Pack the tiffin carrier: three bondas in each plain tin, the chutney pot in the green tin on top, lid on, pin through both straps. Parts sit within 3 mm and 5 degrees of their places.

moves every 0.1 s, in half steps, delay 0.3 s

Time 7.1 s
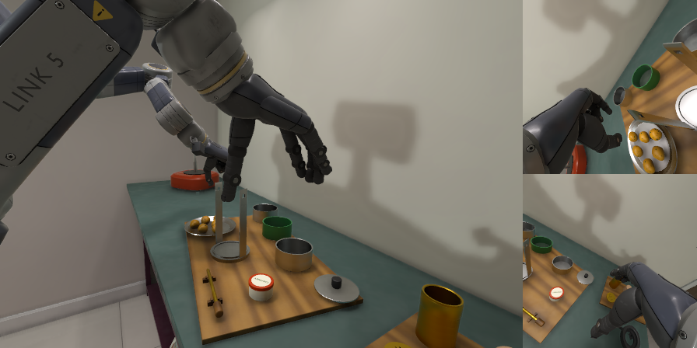C510 R505517331506597523586484548096t515488623i521606624m504606625r487607622l472604602e443533277 L470541438492590542411513456025t515482624i516426625m506457574r490460566l479461559e414464466

L486564526519526510500e498542507
L484568527519524510500e485564516
Re501500501 L486568529518522511500e475574517
L489558523515518508500e475562514
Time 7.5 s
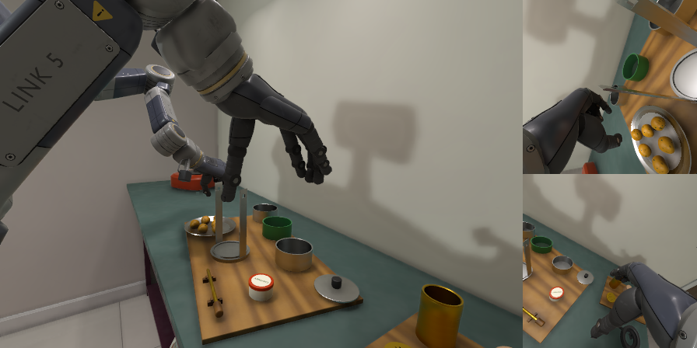C510 R505517331506597523586484548096t515488623i521606624m504606625r487607622l472604602e443533277 L468553444494582557404510476027t515482624i516424625m506456575r490460566l478461560e415467466

L492540515510512505500e483542508
L494522508505506503500e490524504
L497508503
L499500499
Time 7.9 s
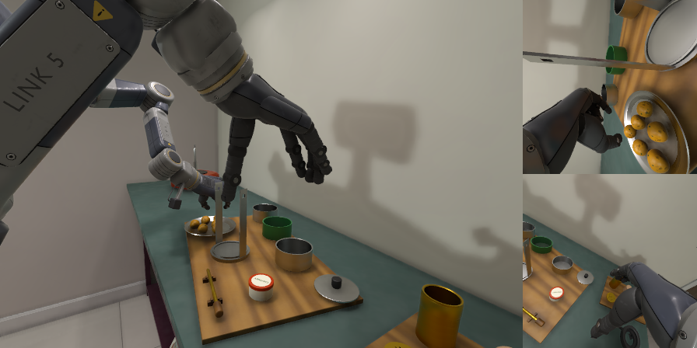C510 R505517331506597523586484548096t515488623i521606624m504606625r487607622l472604602e442533277 L466567451499573568400505493027t515483624i516424625m506456575r490460566l478461560e411481469

hold
hold
hold
hold
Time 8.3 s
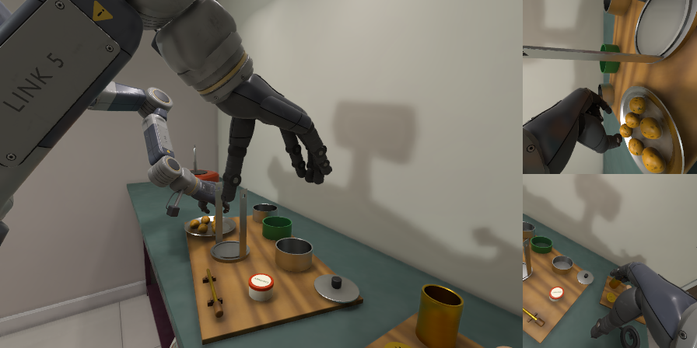C510 R505517331506597523586484548096t515488623i521606624m504606625r487607622l472604602e443533277 L465570452499572570400503496027t515483624i516424625m506456575r490460566l478461560e410484469

L497498497
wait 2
L497498500
hold
L499502501
L499518501e489528502
L499534501e480550502
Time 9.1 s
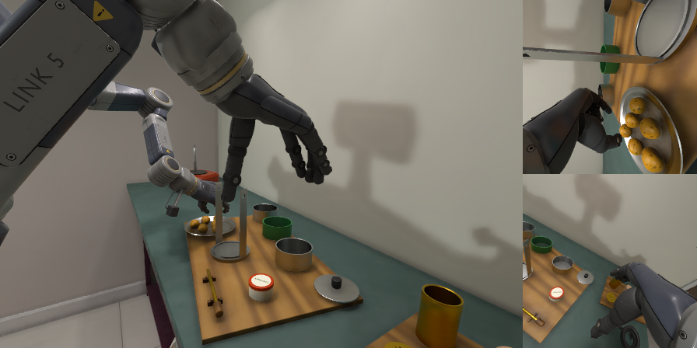C510 R505517331506597523586484548096t515488623i521606624m504606625r487607622l472604602e443533277 L465570451499572570400503496027t515483624i516424625m506456575r490460566l478461560e410484469

L499540501e479554500
L497536500e477552499
L499530499e480546496
L499522499e485532498
